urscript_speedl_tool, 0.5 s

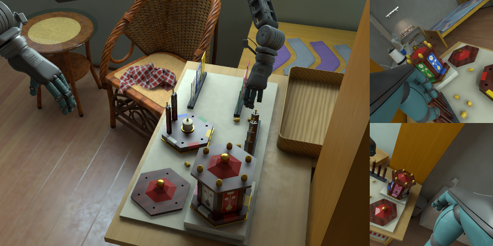R -330 678 820, 0 100 -1, 90 0 -43, 96, tips 15 -12 123, 21 106 124, 4 106 125, -13 107 122. L 219 952 1124, -3 100 -9, 36 10 93, 18, tips 15 -30 124, 24 -63 125, 6 -63 125, -10 -40 66. Base. Camera 1165, 0 68 73, 100 1 0

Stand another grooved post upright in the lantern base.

speedl(in_tool([0.000, 0.000, 0.000, 0.00, 0.00, 0.00]), a=5) # right
rq_move(0) # right
set_thumb([0.000, 0.000, 0.000]) # right
set_index([0.000, 0.000, 0.000]) # right
set_middle([0.000, 0.000, 0.000]) # right
set_ring([0.000, 0.000, 0.000]) # right
speedl(in_tool([-0.033, 0.011, 0.004, 0.01, -0.01, -0.20]), a=5) # left
rq_move(207) # left
set_thumb([0.000, 0.000, 0.000]) # left
set_index([0.000, 0.000, 0.000]) # left
set_middle([0.000, 0.000, 0.000]) # left
set_ring([0.000, 0.000, 0.000]) # left
set_base([0.000, 0.000, 0.000])
